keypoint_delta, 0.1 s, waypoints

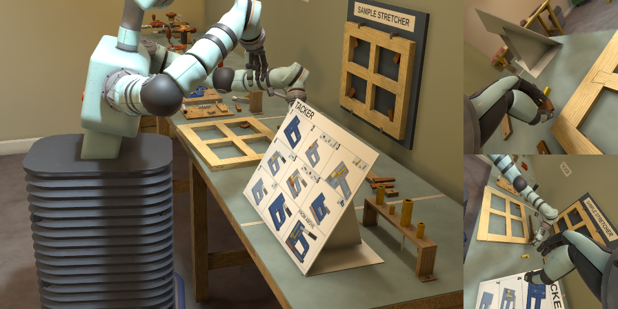R 60 370 1433, 1 100 0, 41 0 91, 45, tips 12 10 105, 17 67 105, 3 68 105. L 187 619 1660, -7 100 -2, -9 2 100, 17, tips 13 -24 105, 18 -53 106, 3 -54 105. Base. Camera 693, 0 37 93, 100 0 0

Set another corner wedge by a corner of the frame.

R504502498497499496499499505t500500500i500499500m500500500 L501501498501499486499500516t502484496i499512496m500504499 B490551480
